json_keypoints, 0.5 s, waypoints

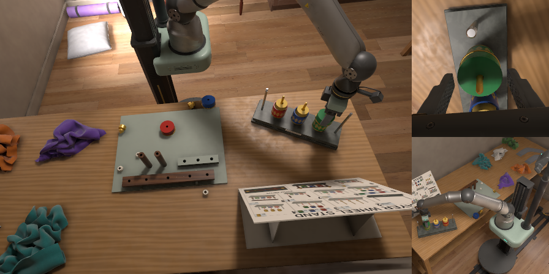R 514 -427 123, 1 -1 -100, -47 -89 0, 68. Base. Camera 118 -855 833, -3 47 -88, 100 -6 -6
{"arm": {"points": [513.2, -426.5, 243.1, 534.7, -388.2, 123.1, 493.8, -466.1, 123.1]}, "base": [0.0, 0.0, 0.000]}

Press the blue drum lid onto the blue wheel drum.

{"arm": {"points": [456.4, -361.6, 299.8, 477.9, -328.4, 178.0, 436.2, -407.8, 182.0]}, "base": [0.2, 0.0, 0.000]}
